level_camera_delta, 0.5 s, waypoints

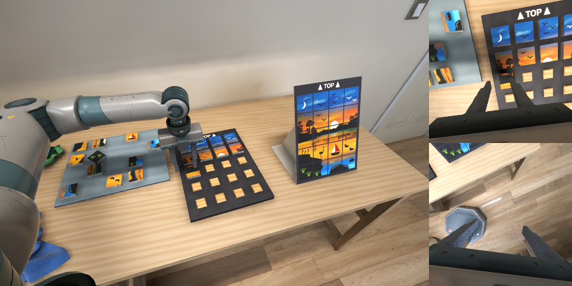R 538 338 100, 0 100 0, 96 0 -29, 128. L -104 549 451, 0 100 0, 96 0 28, 54. Base. Head 17 44. Camera 612, 0 70 72, 100 0 0

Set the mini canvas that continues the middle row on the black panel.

R499499500500500500500 L330507488500498500507 B500500500
